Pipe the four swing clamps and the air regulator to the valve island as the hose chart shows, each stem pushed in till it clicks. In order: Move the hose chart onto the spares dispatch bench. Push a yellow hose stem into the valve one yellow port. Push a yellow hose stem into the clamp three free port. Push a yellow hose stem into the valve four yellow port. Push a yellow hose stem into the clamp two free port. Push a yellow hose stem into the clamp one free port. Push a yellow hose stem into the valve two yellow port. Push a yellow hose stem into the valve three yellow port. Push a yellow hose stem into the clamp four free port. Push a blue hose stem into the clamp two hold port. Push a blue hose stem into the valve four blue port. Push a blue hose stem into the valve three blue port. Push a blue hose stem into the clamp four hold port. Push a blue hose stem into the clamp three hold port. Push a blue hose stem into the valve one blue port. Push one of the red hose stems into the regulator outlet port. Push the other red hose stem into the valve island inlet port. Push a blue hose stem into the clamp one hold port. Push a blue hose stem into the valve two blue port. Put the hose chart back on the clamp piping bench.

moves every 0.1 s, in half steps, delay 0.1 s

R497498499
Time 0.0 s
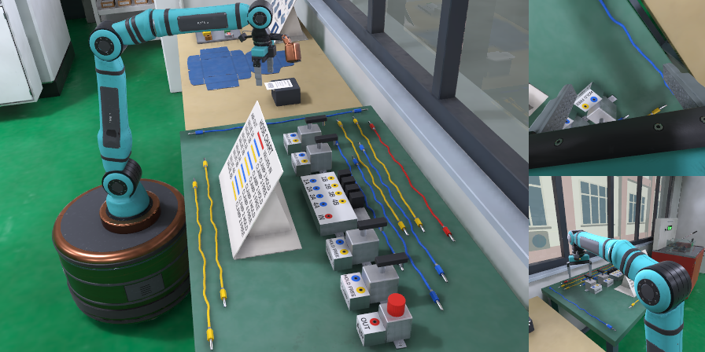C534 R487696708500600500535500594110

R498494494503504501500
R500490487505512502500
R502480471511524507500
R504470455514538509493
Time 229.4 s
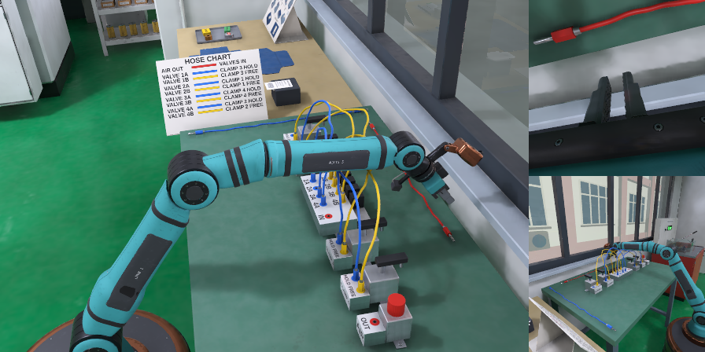C534 R614731555562578511484499599017

R494526498
hold
hold
R498496500
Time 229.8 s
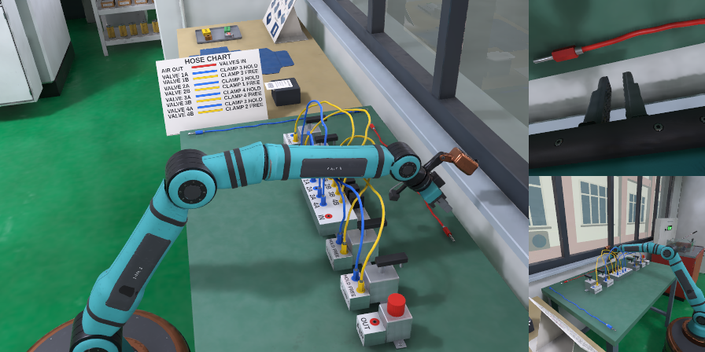C534 R614737555563577510483500599017

hold
hold
R498504498
R498516498
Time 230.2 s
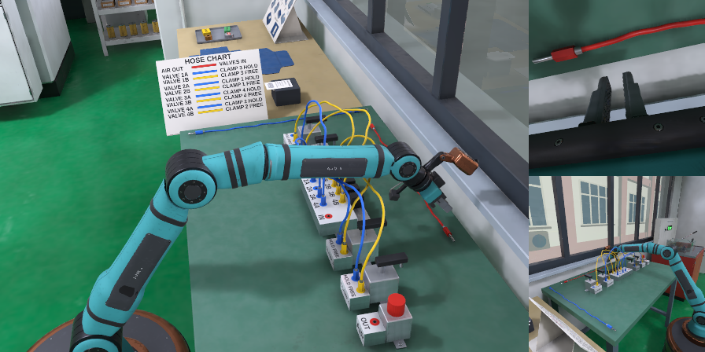C534 R614737555563577510483500599017

R498532500
R498544500502502500500
R498542500
R496532500
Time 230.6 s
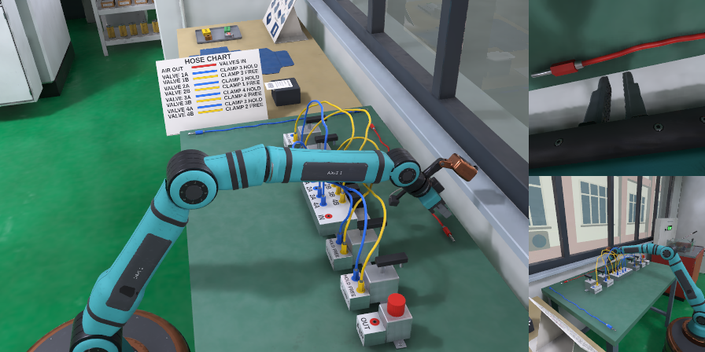C534 R614744556563577510484500599017

R490516498
R480506497
R466498493
R452496492
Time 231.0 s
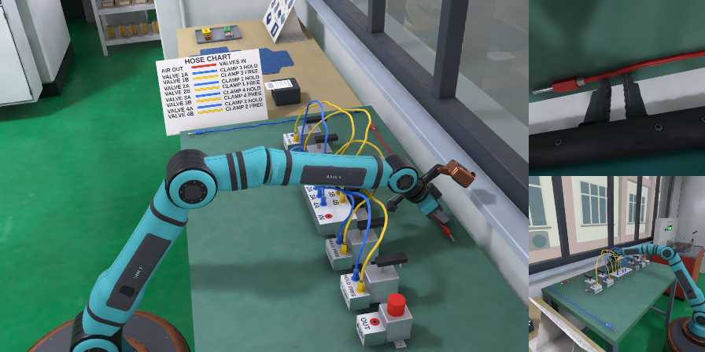C534 R612746555564576511484500599017

R444498490
R444496490
R452496492
R464496494
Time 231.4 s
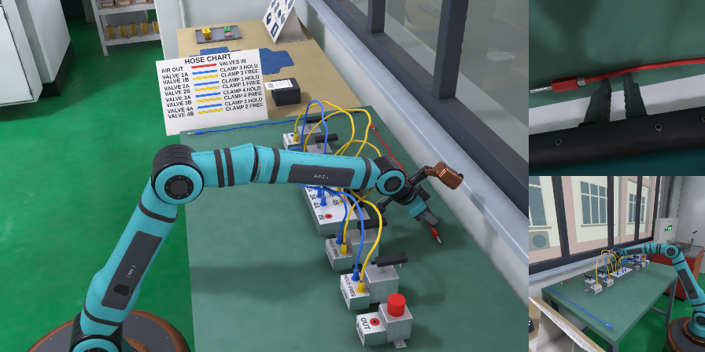C534 R604746554564576511484500599017

R478498495
R488498497500500500497
hold
hold
